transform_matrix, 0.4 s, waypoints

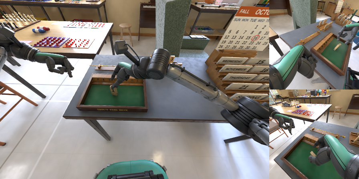R 500 57 101, -10 63 -77, 99 12 -3, 21, tips 15 22 124, 15 72 125, 6 43 74, -10 40 66, -21 39 60. L 573 272 84, -53 -48 -70, -75 65 13, 0, tips 21 -44 81, 18 -48 125, 6 -43 74, -10 -40 66, -22 -39 60. Base. Head -5 33. Camera 220 -8 386, 63 -7 -77, -8 -100 3
right matrix: -0.075 0.992 -0.103 0.500 0.766 0.124 0.631 0.057 0.639 -0.032 -0.769 0.101; gripper: 0.021; thumb: 0.015 0.022 0.124; index: 0.015 0.072 0.125; middle: 0.006 0.043 0.074; ring: -0.010 0.040 0.066; little: -0.021 0.039 0.060
left matrix: -0.391 -0.753 -0.529 0.573 -0.597 0.645 -0.476 0.272 0.700 0.130 -0.702 0.084; gripper: 0.000; thumb: 0.021 -0.044 0.081; index: 0.018 -0.048 0.125; middle: 0.006 -0.043 0.074; ring: -0.010 -0.040 0.066; little: -0.022 -0.039 0.060
base: 0.000 0.000 0.000
head: -0.086 0.574

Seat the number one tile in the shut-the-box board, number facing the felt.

right matrix: 0.146 0.985 0.093 0.499 0.788 -0.172 0.592 0.057 0.599 -0.013 -0.801 0.099; gripper: 0.009; thumb: 0.015 0.028 0.124; index: 0.016 0.065 0.124; middle: 0.006 0.044 0.074; ring: -0.010 0.040 0.065; little: -0.021 0.039 0.059
left index: 0.017 -0.048 0.124
